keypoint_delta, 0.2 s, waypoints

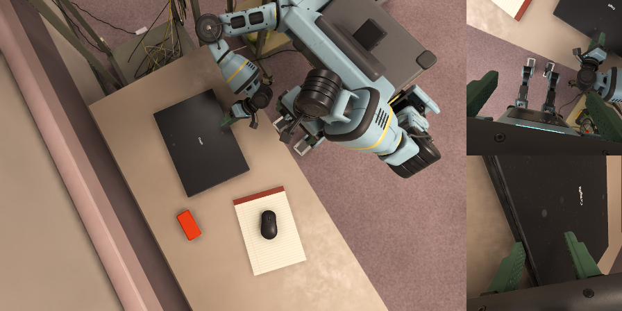R -28 1176 350, -68 68 -28, -62 -73 -27, 50. L 164 723 212, 0 100 0, -65 0 76, 110. Camera 1225, 0 98 17, 100 0 0

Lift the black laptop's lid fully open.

R498492499497497499503503501 L500500500
